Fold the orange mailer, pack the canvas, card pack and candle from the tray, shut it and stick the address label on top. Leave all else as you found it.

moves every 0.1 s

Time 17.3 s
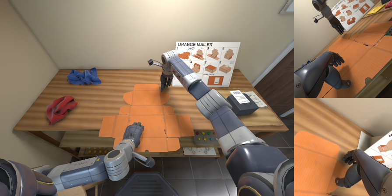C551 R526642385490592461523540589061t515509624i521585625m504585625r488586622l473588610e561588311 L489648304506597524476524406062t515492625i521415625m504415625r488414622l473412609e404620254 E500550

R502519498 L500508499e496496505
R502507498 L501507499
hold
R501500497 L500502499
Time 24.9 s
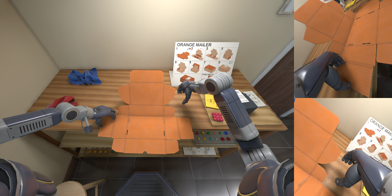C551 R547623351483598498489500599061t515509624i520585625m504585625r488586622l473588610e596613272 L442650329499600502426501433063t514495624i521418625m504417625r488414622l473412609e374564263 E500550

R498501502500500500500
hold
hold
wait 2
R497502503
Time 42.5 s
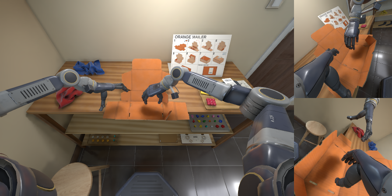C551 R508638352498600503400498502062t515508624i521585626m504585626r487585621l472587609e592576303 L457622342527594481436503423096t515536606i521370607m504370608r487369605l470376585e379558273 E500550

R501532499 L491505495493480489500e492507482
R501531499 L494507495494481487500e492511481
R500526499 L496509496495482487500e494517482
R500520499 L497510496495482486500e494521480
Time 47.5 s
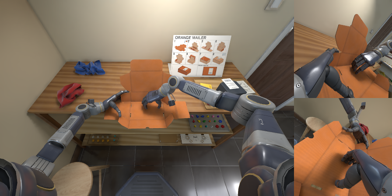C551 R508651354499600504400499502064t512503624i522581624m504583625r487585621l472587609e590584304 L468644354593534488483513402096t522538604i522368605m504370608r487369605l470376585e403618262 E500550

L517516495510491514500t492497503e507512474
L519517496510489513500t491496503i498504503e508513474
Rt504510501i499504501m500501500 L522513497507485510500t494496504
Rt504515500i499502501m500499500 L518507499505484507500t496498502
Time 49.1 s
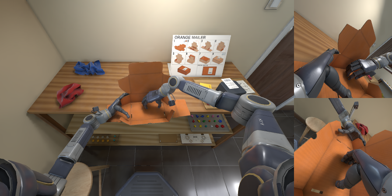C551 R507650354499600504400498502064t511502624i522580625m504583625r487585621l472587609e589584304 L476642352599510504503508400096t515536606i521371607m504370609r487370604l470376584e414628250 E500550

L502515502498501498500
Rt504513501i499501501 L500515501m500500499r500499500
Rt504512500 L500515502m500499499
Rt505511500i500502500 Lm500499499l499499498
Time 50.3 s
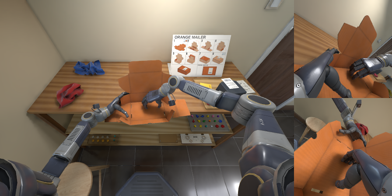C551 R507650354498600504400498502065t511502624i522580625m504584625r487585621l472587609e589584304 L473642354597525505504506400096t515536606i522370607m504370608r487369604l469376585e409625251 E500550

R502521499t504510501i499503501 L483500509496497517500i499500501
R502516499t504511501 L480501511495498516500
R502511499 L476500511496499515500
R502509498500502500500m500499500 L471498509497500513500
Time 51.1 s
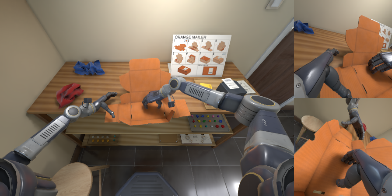C551 R508650352499600504400499510060t510507624i522581625m504584625r487585621l472587609e591584302 L453643349580559510511502401096t515536606i521370607m504370608r487369604l469375583e385602250 E500550

R501510496500504501500t505504501m500501500 L497503458503489505500e477464471
R501513497500503500500i499503500 L501501471502493503500e482467488
R501517498t505502501 L502500489e493485498
R502520498 Le500500501
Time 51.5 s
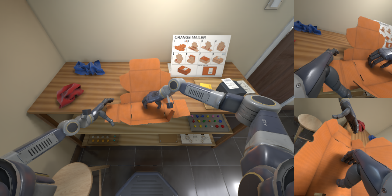C551 R507651353499600505401499513061t510507624i521581625m504584625r487585621l472587609e592583302 L452643340576562519520506402096t515536606i521370607m504370608r487369604l469375583e378591243 E500550

R503523498
Rt506503501
hold
R504523498498500501500i500504501
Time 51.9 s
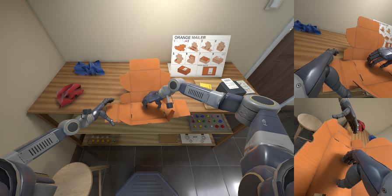C551 R507651353499600505401499513061t509506623i521581624m504584625r487585621l472587609e591584303 L453643341577561519519505402096t515536606i521370607m504370608r487369604l469375583e379592243 E500550

hold
hold
hold
Le504509493
Le511522485
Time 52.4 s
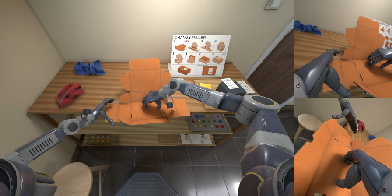C551 R507651353499600505401499513061t509507623i521581624m504584625r487585621l472587609e591584303 L453643341577562518519505402096t515536606i521370607m504370608r487369604l469375583e379593242 E500550

Le516529481
Le520530482
Le522530483
Le524529485
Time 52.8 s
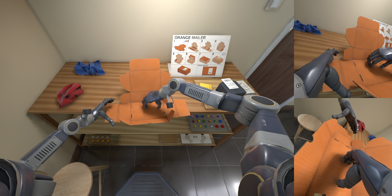C551 R507651353499600505401499513061t509507623i521581625m504584625r487585621l472587609e591584303 L453643341577561518519505402096t515536606i521370607m504370608r487369604l469375583e388606235 E500550

Le524526488
hold
hold
hold
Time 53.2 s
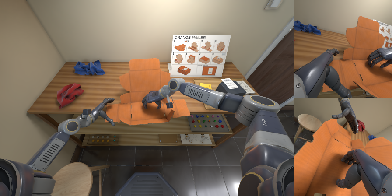C551 R507651353499600505401499513061t509507623i521581625m504584625r487585621l472587609e591584303 L453643341577562518519505402096t515536606i521370607m504370608r487369604l469375583e394613232 E500550

L509503507501496494500
L518504513502492489500
L520504516502490488500e519518503
L518502517502490488500e515514505
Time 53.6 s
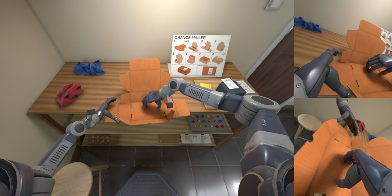C551 R507651353499600505401499513061t509507623i521581625m504584625r487585621l472587609e591584303 L458644345582551528529505405096t515536606i521370607m504370608r487369604l469375583e400618232 E500550

L513500518502489489500e523518502
L509499520502488491500
L506500521500488492500e550528499
L506503520497491493500e546523504
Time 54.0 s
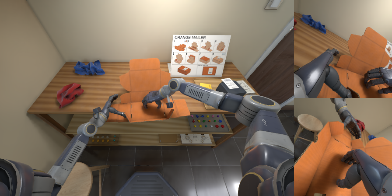C551 R507650353499600505401499513061t509507623i521581625m504584625r487585621l472587609e591584303 L463642353582538542545501411096t515537606i521370607m504370608r487369604l469375583e414628233 E500550

L508505518497499495500e517509514
L511505515498508497500e485496524
L511503510499513499500
L511502506500514500500
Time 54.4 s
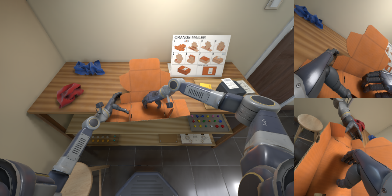C551 R507650353499600505401499513061t509507623i521581625m504584625r487585621l472587609e591584303 L467643358587535534538496407096t515537606i521370607m504370608r487369604l469375583e412627242 E500550

L511502503500515500500
L511501500501515500500
L510501496502515500500
L509503493503515500500
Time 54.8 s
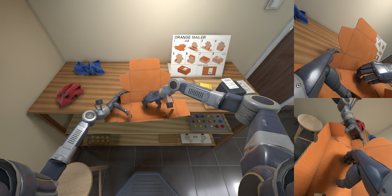C551 R507650353499600505401499513061t510507623i522581625m504584625r487585621l472587609e591584303 L471643357593534514516498401096t515537606i521370607m504370608r487369604l469375583e409625249 E500550

L508504489505513503500
L509506487508509505500i500501500e504503495
L509509488508504509500
L508511491508500512500t500499500i500502501
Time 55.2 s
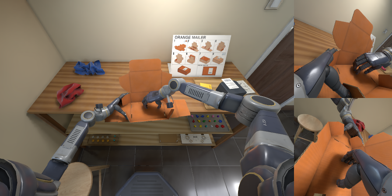C551 R507650353499600505401499513061t509506623i522580625m504584625r487585621l472587609e591584303 L474645351591540506502509400096t515537606i521369606m504370608r487369604l469375583e410626247 E500550

L505510495507498513500
L505509496505496513500i500502502
L507508498504493511500
L509507499503491507500i500503502
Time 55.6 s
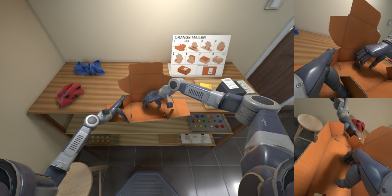C551 R507650353499600505401499513061t510506623i521580625m504584625r487585621l472587609e591584303 L475649349582555516506519402096t515536606i521369606m504370608r487369604l469375583e410626243 E500550

L508504500502494503500
L506501501500498500500
L505497502498500494500
L505493502496501487500t503499502
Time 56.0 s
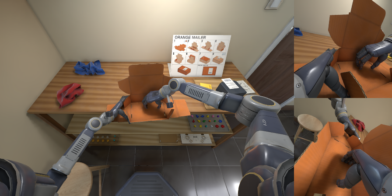C551 R507650353499600505401499513061t510506623i521580625m504584625r487585621l472587609e592584303 L476649349582554519510519402096t511537605i520371607m504370608r487369604l469375583e411627241 E500550

L506491502496501482500t506499502
L506490502498501481500t509499502i501501501
L507490502498500481500t512500502
L508490503498500481500t514500502e521508498
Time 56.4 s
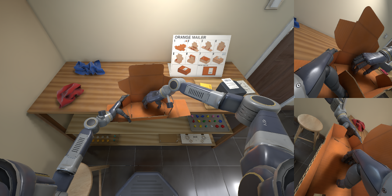C551 R507650353499600505401499513061t509506623i521580625m504584625r487585621l472587609e592584303 L477645349594532515511513402096t506536605i521371607m504370608r487369604l469375583e420631240 E500550

L508491503497500480500t516499502i501500501e519507500
L508492503497499482500t516499501e519506499
L507495503497498489500t512499501
hold
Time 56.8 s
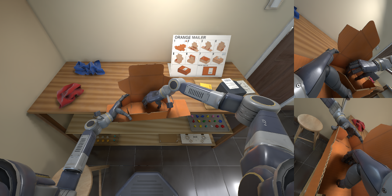C551 R507650353499600505401499513061t509506623i521580625m504584625r487585621l472587609e592584303 L478641349599510513512509401096t518537606i521370608m504370608r487369604l469375583e425633240 E500550

Lt507498501i501501500
L506500503499499499500t506498501
Lt505498501
Lt504497501
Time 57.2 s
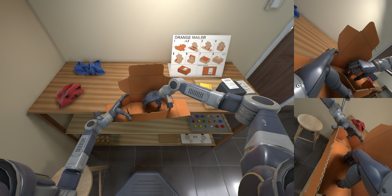C551 R507650353499600505401499513061t509506623i521580625m504584625r487585621l472587609e592584303 L478640349599508513512509401096t519538605i521370607m504370608r487369604l469375583e426633241 E500550

Lt503497502m500500499
R503521498 L505500502t502497502
R503517498 L503500502t501496503
R502512499
R500507499 Lt500496502
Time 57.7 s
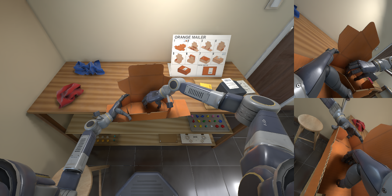C551 R507650353499600504401499513061t510507624i522580625m504585625r487585621l472587609e591583302 L477640348599508513512508401096t518537605i522371607m504370607r487369604l469375583e426633240 E500550

R500506499500501501500 Lm500500501
R500506498500502501500 L503501502499500500500t499496503
R500506497500504501500e502499499 L503501503499502500500i499500500
R500506496499505501500 L503501505499503501500t499496503
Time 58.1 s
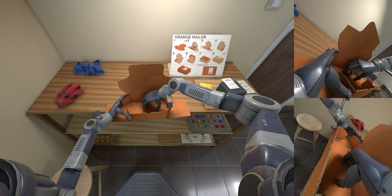C551 R507650353499600504401499516062t511506624i521582625m504585625r487585621l472587609e592583302 L477640349599508511510507401096t517537605i522370607m504370608r487369604l469375583e424632241 E500550

R500506496499505501500 L503501505500504501500
R500506495499505501500 L502501505500504500500t498496502
R501506495500504500500 L502500504500503500500
R501506496500503500500 L502501503t498496502
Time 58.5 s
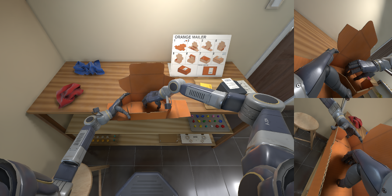C551 R507650352500600504402499522062t510507624i521583625m504585625r487585621l472587609e593581301 L477640350600508505504508400096t516537605i521370607m504370608r487369604l469375583e419630246 E500550

R501509496 L502506501499500500500t498497502
R501511496 L502512501m500500499
R501512497 L503515501
R501512497 L504516501
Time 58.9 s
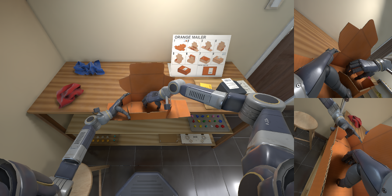C551 R507650353500600505403499524061t510508624i521583625m504585625r487585621l472587609e593581302 L477642351600509504503508400096t516536605i521370607m504370608r487369604l469375583e420630248 E500550

L504516501
Lm500500501
Lt497497502l500500501
hold
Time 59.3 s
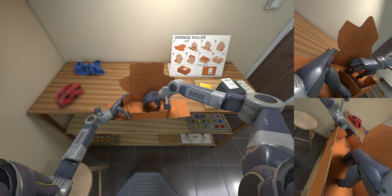C551 R507650354500600505403499524061t510508624i520583625m504585625r487585621l472587609e592581303 L477643352599513503502509400096t516537605i521370607m504370608r487369604l469375583e419630249 E500550

Rt505501500 L502512501498499495500t497497502i500501501
Rt505498501i501505501m500504501r500504500l500503499 L503512501498497495500t496497502
R501509497t505492501i501511501m500509500r500509500l500506498 L503512500498495494500
R501494497t505488501i501515500m500512500r500512500l500510497
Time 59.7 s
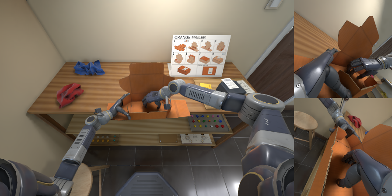C551 R507650353500600505403498524062t510508624i520583625m504587626r487588622l472589609e593581303 L477643352599514505504510401096t516537605i521370607m504370608r487369604l470376585e420631248 E500550

R502476497t505486500i501515499m500510499r500509500l500508497e507485500 L504512500497496494500
R508459499499501501500i500507499m500505500l500505498e512477498 Ll499498498
R516455497498501500500t501498500i500502500m500502500e517476493
R527458495497502500500e522478487
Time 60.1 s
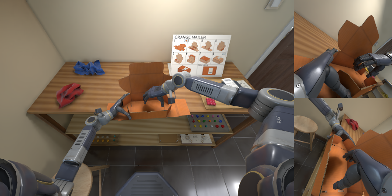C551 R510636351500600503403499524089t515494624i521599625m504598625r487598622l472599605e598573301 L478643351599514507505510401096t515537605i521370607m504370608r487369604l469375583e420631246 E500550

R535463495496504501500e526480481 Ll499499499
R537474498492511504500
R535485502489519507500
R530494505488522508500 Li500502501
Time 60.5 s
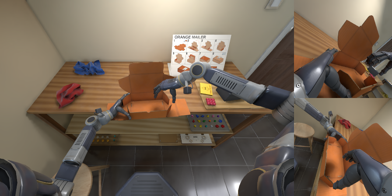C551 R524624350495600495407497536089t515495625i521599625m504598625r487598622l472599605e608569291 L478643351599514507505510401096t515537605i521370607m504370608r487369604l469374582e420631246 E500550

R527499506488522509500e515502481 Li500502500l500501501
R525501506488523509500e513502482
R524501506488523509500
R523503505489522510500 Ll500501502
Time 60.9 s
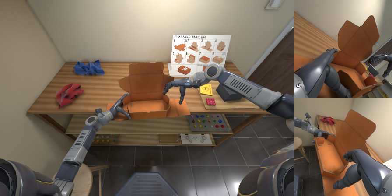C551 R536623352475595481428495569088t515495625i521599625m504598625r487598622l472599605e614571283 L478643351599514507505510401096t515537605i521371606m504370608r487369604l469375583e420631246 E500550

R521504505489521511500 Li500500501
R518507504489520513500 Lt498497502
R513510504489518516500e504521483 Ll499500500
R508514503490516519500e501529481
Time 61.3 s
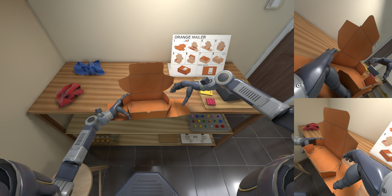C551 R543625353454586477450496587088t515495625i521599625m504598625r487598622l472599605e617578275 L478644351599514507505510401096t515537605i521370607m504370608r487369604l470376584e420631246 E500550

R504517501492514521500e497537480
R502518501493513522500
R500519501493512522500 Ll499499499
R498520500493512523500
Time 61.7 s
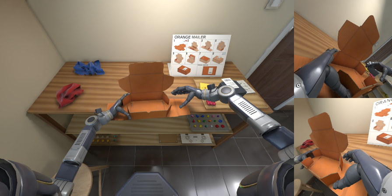C551 R543632354422560481473495596088t515495625i521599625m504598625r487598622l472599605e614595266 L478643351599514507505510401096t515537605i521370607m504370608r487369604l469375583e420631246 E500550

R498520500493512523500
R498520500494512523500e477537481
R498518500494511521500
R498512500496507513500
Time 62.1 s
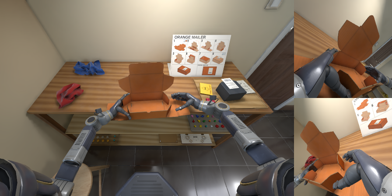C551 R542639354404528493492499600088t515495625i521599625m504598625r487598622l472599605e604612257 L478644351599514507505510401096t515537605i521370607m504370608r487369604l469374583e420631246 E500550

Ll500501501
hold
R500500501
R498500501 Li500501501
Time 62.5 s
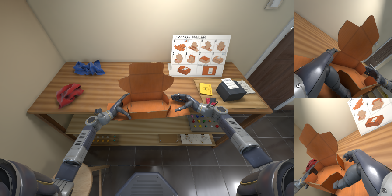C551 R542640354403524494494500600088t515495625i521599625m504598625r487598622l472599605e603614257 L478644352599514507505510401096t515537605i521370607m504370608r487369604l469375584e420631246 E500550

R491500503500499500500
R482500505500498500500
R476501503
R474501500
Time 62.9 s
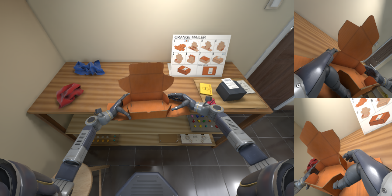C551 R537640355403524493492500600088t515495625i521599625m504598625r487598622l472599605e601615259 L478644352599514507505510401096t515537605i521370607m504370608r487369604l469375584e420631246 E500550

R474500498e497502502 Lt499497503
R474500498
R472500498
R468501497 Lt498497502
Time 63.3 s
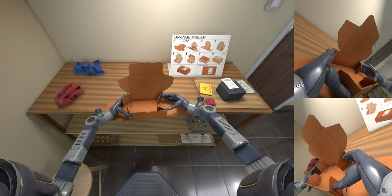C551 R527640355403524493493500600089t514495624i521599625m504598625r487598622l472599605e599616260 L477644352599514507505510401096t515537606i521370607m504370608r487369604l469375584e420631246 E500550

R468501497
R473500498e496502505 Ll500501501
R484500499
R497500500
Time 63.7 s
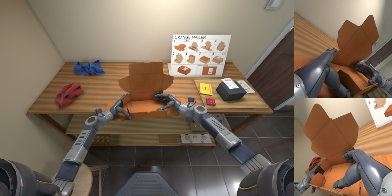C551 R515640354403524493493500600086t515497625i521598625m504598625r487598622l472599605e597617262 L478644352599514507506510401096t515537606i521370607m504370608r487369604l470376584e421631246 E500550

R515501501t500498499 L502511499497498493500
R531501503
R538500504t500497499m500502500 Li500502502
R538500504e510493497 Ll500501501
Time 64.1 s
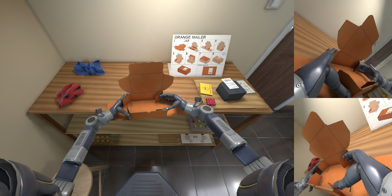C551 R525640355403524493493500600087t515496624i521598625m504598625r487598622l472599605e599616260 L478644352599514507506510401096t515537606i521370607m504370608r487369604l470376584e421631246 E500550

R538500503m500501500e510491498
R535500503m500499500e508493499 Ll500501502
R522500502t500501500m500499500 Li501502501l500502502
hold
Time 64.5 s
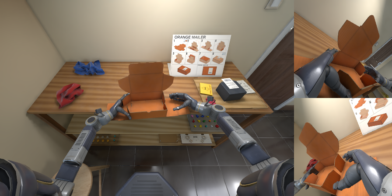C551 R539640356403524493493500600089t515494624i521598625m504599625r487598622l472599605e602613259 L478644352599514507506510401096t515537606i521370607m504370608r487369604l470377586e420631246 E500550

Ll500502502
Li500502501l500501502
R499501501
Ll499502502
